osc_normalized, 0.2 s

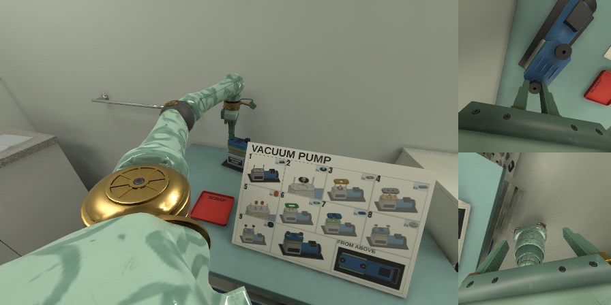R 448 -157 1024, 0 0 -100, 0 -100 0, 110. L 396 710 998, -1 1 -100, -53 -85 0, 22. Base. Head 67 33. Camera 117 83 1353, 33 77 -55, 92 -39 0

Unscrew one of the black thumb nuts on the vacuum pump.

[0.000, 0.000, 0.000, 0.000, 0.000, 0.000, -1.00, 0.000, 0.000, 0.000, 0.000, 0.000, -0.034, 0.68, 0.000, 0.000, 0.000, 0.000, 0.000]
